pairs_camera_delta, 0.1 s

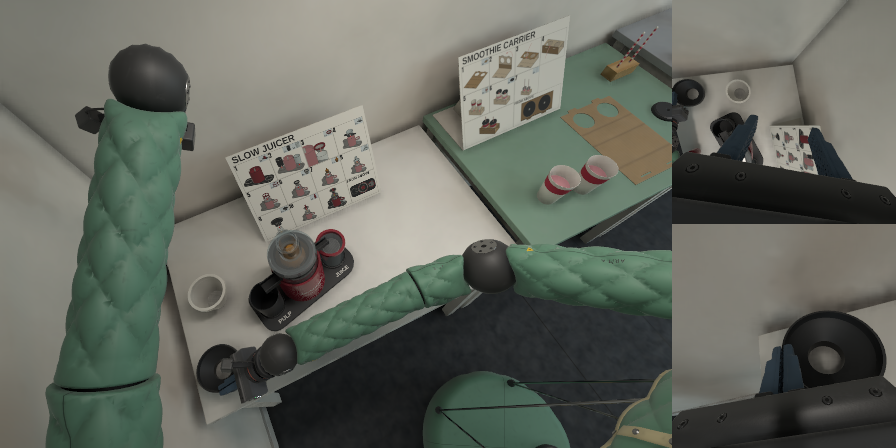R -276 409 834, -72 57 40, -39 -81 45, 2. L -298 -113 599, -34 28 90, -2 -96 29, 67. Base. Camera 972, -5 -47 -88

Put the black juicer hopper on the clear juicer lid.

R: position x=-1 y=-9 z=-14 rotation rx=-0.5 ry=+0.6 rz=+0.6 grip=-2 | L: position x=-1 y=+0 z=+1 | base forward=+0 left=+0 turn_left=+0.0
